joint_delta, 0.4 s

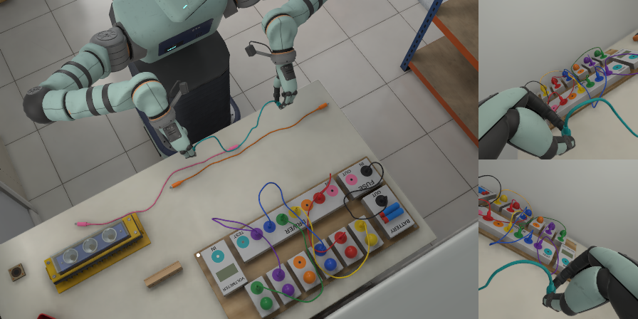R joints 132 83 -76 113 117 -93 104, 566 -178 1037, 7 26 -96, 99 -16 2, 1, tips 12 30 105, 13 51 105, 6 38 55. L joints 141 73 -85 113 109 -81 106, 566 89 1036, 11 -29 -95, -99 -3 -10, 2, tips 12 -28 104, 14 -48 105, 5 -37 55. Torso joints 84. Base. Camera 1078 -319 2180, -34 19 -92, 50 86 -1

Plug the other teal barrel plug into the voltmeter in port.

R477525525517496579517499t501505499i501495498m500500500 L514492494487539500602498t501494499i501505498m500500499 B500500500
